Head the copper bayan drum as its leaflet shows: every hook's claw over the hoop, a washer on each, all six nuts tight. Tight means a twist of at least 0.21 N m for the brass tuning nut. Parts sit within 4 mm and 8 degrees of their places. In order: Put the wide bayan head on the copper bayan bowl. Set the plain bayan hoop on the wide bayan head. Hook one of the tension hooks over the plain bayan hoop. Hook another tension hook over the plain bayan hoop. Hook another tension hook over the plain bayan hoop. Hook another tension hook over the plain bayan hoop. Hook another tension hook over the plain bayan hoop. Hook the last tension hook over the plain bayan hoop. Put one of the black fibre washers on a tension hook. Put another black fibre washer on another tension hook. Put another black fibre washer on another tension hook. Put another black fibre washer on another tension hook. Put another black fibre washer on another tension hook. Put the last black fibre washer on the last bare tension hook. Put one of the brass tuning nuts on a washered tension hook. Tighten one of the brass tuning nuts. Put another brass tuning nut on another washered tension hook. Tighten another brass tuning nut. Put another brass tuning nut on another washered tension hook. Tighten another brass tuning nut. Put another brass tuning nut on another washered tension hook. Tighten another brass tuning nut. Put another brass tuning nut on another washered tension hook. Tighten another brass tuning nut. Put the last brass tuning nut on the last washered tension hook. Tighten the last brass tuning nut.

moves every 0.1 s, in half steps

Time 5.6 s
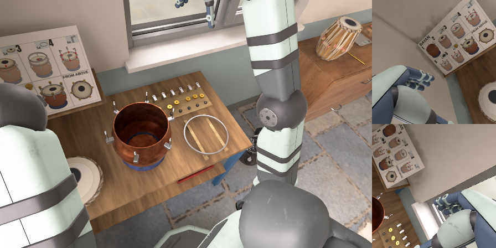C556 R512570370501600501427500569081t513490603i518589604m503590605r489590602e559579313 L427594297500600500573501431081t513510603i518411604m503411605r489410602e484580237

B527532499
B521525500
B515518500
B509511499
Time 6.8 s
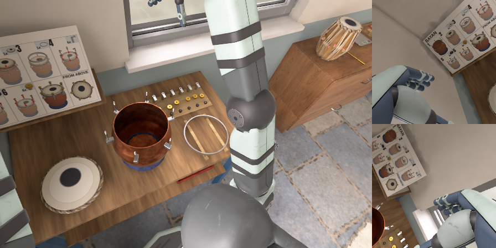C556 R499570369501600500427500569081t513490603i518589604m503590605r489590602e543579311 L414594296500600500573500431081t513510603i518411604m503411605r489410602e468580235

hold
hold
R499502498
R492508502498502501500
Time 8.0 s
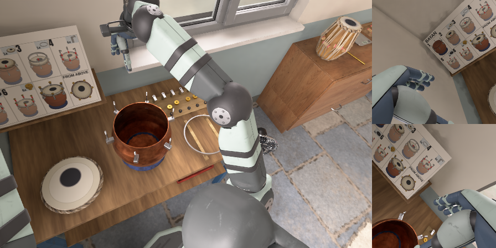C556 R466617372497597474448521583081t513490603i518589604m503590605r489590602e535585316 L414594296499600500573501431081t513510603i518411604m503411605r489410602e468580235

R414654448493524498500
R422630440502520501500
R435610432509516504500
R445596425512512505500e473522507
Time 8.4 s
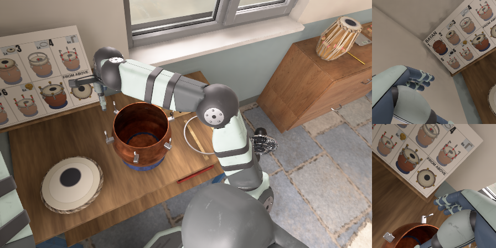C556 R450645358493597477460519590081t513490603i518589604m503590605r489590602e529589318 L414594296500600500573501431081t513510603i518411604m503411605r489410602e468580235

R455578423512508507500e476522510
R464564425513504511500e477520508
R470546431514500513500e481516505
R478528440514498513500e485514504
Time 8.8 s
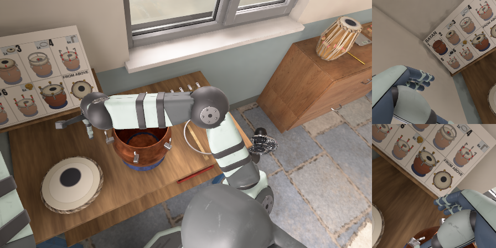C556 R441658343485598486461507592081t513490603i518589604m503590605r489590602e525592320 L414594296500600500573500431081t513510603i518411604m503411605r489410602e468581235

R484514453511498512500e486510502
R489506466506498509500e490508501
R494502479503498505500e492506502
hold
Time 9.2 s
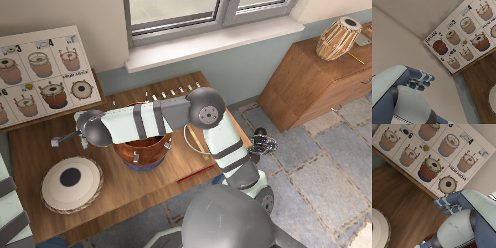C556 R439659337480597491460500591081t513490603i518589604m503590605r489590602e524593320 L414594296499600500573501431081t513510603i518411604m503411605r489410602e468580235

hold
hold
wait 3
R503498497
hold
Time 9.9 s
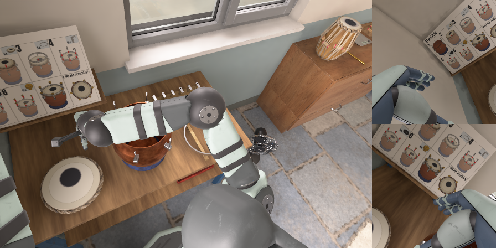C556 R439659337480597491460500591081t513490603i518589604m503590605r489590602e524593320 L414594296500600500573501431081t513510603i518411604m503411605r489410602e468580235

R504498499
R504498499
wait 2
R504500499 L496516499502502499500
R504504499 L488536501501504498500e469500467
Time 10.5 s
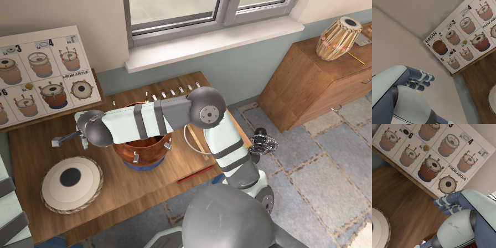C556 R439659337480597491460500591081t513490603i518589604m503590605r489590602e524593320 L413595296500600501572501431081t513510603i518411604m503411605r489410602e467580234

R503508497 L478558504503506495500
R503512495 L473574507505508497500
R503512497 L469586508507508494500
R503514497 L467590509507510494500
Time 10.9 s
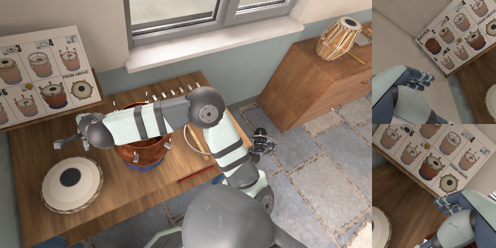C556 R440661336480597491459500591081t513490603i518589604m503590605r489590602e524594321 L407611298503600504568500427081t513510603i518411604m503411605r489410602e454583222

R506514498 L467594509505510495500
R508514498 L467594509505510495500
R508514498501500502500 L468594510507510494500
R507514496 L466596511506510492500
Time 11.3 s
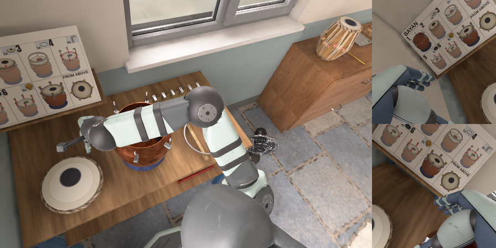C556 R440665336479597491460500591081t513490603i518589604m503590605r489590602e524595322 L399632300508599507563500422081t513510603i518411604m503411605r489410602e440592216

R505514497 L465596509504510493500
R505514497 L465596509505510495500
R506518498 L467594509505510495500
R506522498 L469594508505510495500
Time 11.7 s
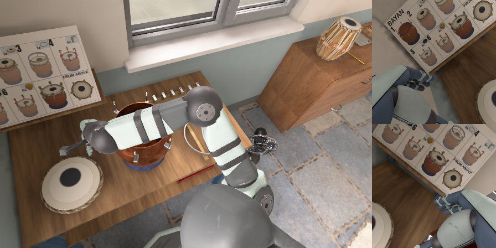C556 R441668335479597491459500591081t513490603i518589604m503590605r489590602e523596323 L391653303514599509556500417081t513510603i518411604m503411605r489410602e431603216

R506532498 L473598509505508495500
R506544498500498500500 L479600507503506495500
R506556500 L483598505503504497500
R504566501 L486600504503504497500e474564511
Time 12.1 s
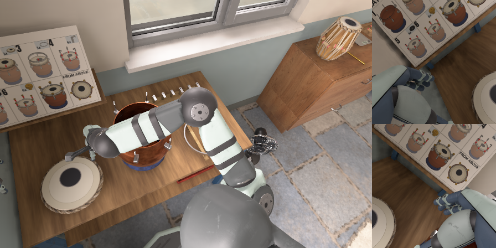C556 R441678335479597491459500591081t513490603i518589604m503590605r489590602e521599325 L385674304518598511552500415081t513510603i518411604m503411605r489410602e424615218

R504578499 L494602502e476564512
R502588499 L498602501e481560513
R502594499 L500600500
R504598501 L502598499
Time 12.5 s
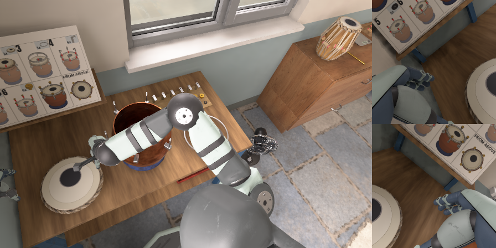C556 R441697335479597491459500591081t513490603i518589604m503590605r489590602e514609327 L384697305519597511551500414081t513510603i518411604m503411605r489410602e420627220

R504594501 L504594501500502500500
R502586499 L506586500
R502574499 L504574499
R502560499 L503560497
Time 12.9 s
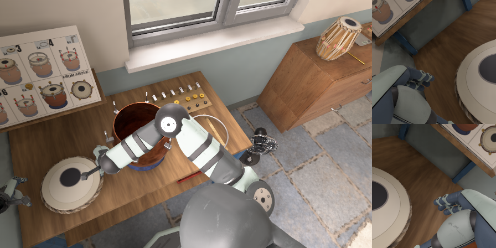C556 R441716335479597491459500591081t513490603i518589604m503590605r489590602e508621328 L384716305520597511550500414081t513510603i518411604m503411605r489410602e419638223

R504544499 L504544499
R504530501e493532506 L504530499
R504516501 L504514499
L504504499
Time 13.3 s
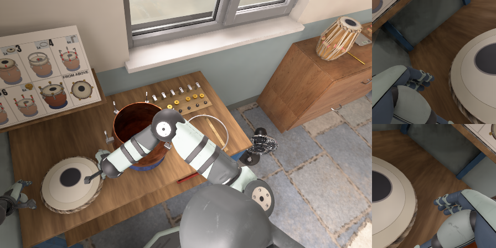C556 R442724335479597491459500591081t513490603i518589604m503590605r489590602e506627329 L384724305520597511550500414081t513510603i518411604m503411605r489410602e419643225

R502498499
hold
hold
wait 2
L504494501
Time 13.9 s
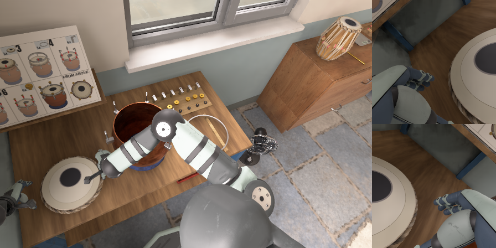C556 R441724335479597491459500591081t513490603i518589604m503590605r489590602e506627329 L384724305520597511550500414081t513510603i518411604m503411605r489410602e419643225

hold
L504496499
hold
hold
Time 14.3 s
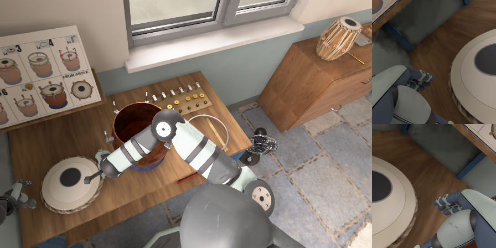C556 R441724335479597491459500591081t513490603i518589604m503590605r489590602e506627329 L384724305520597511550500414081t513510603i518411604m503411605r489410602e419642224

R499520504 L501516504
R496544509 L501538510
R495562512 L498554515
R493568512 L498560515
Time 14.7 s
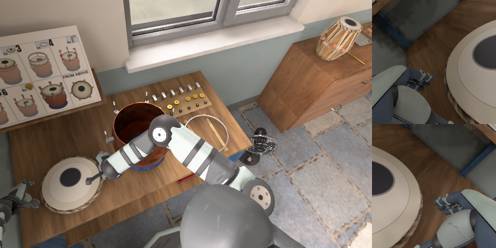C556 R440734337479597491459500591081t513490603i518589604m503590605r489590602e504634328 L383733307520597511550500414081t513510603i518411604m503411605r489410602e420648229

R496564507 L503558510
R500550500 L507548502
R498534494 L511532501
R494520493 L513518503
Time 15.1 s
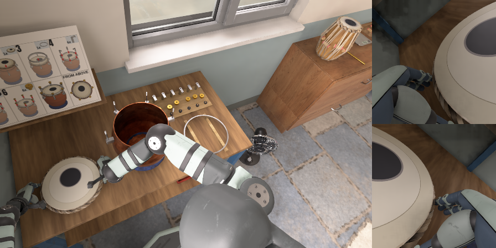C556 R439744337479597491459500591081t513490603i518589604m503590605r489590602e502644327 L384742309520597511550500414081t513510603i518411604m503411605r489410602e422657233

R490508494 L516508506
R488500493 L519502508
L516498506
hold
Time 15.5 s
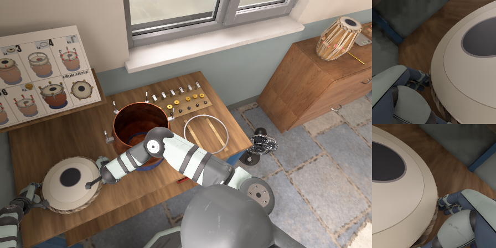C556 R437745337480597491459499591081t509489603i516589604m503590605r489590602e501645325 L385743309519597512551500414081t510510603i515410604m503411605r489410602e422657233

R495500495t505501501i503500500 Lt503500500
Li503501501
Rt506501501 L511500503500502500500t504501500
Rt507501501i504500500 Lt504501500i504502501
R497496495 L511496503
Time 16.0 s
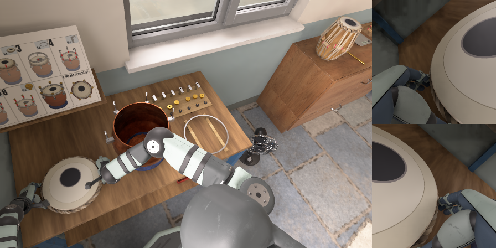C556 R437745337479597491459500591081t510489603i516589604m503590605r489590602e501646325 L385743309519597512552500414081t511511603i515411604m503411605r489410602e422657233

R497482495t508502501 L514484505t505500501i505501501
R494466493i504500500 L514468507
R494440493 L516442504i505501501
R496420493t508501501 L516422504t506499501i506502501e491454482
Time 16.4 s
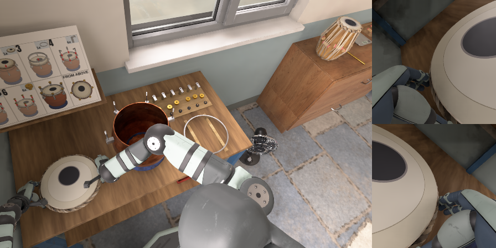C556 R437739337480598491459500591081t511490603i517590604m503590605r489590602e502640326 L385737309519597512552500414081t511512602i516409604m503411605r489410602e421651231

R496406493 L514408507
R496400493 L514402507t506498501i506503501
R494396493t508501501i504498501 L514398507
R496396493t509501501i504497501 L514398505
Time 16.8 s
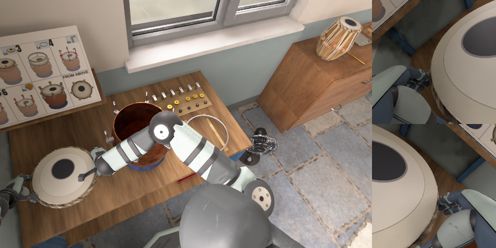C556 R437719337480598491459499591081t511490603i517590603m503590605r489590602e505625327 L385717309519598512552500415081t512511603i518410604m503411605r489410602e419639226

R496396493i504495501 L514398505i505504502
R496398493i504494502 L514400507t505498501
R496398493i503494502e525448493 L514400507
R501398496i503493502e528452495 L517400508
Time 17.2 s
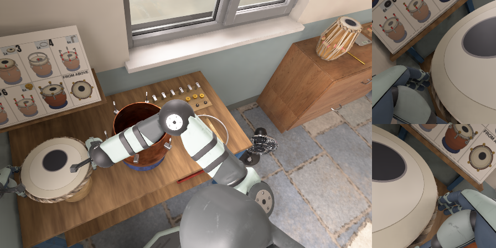C556 R437698337480598491459499591081t513488603i518588604m503590605r489590602e512612326 L385696309519597512552500415081t512511603i518410604m503411605r489410602e421627223

R509400502i503492502e534450497 L527400516
R521404509i503491502e542450502 L539406523t506497501i504504501
R540418520t507504501i503491502e553456513 L557418535
R556434531i503490503e564464525 L574434545i503504501
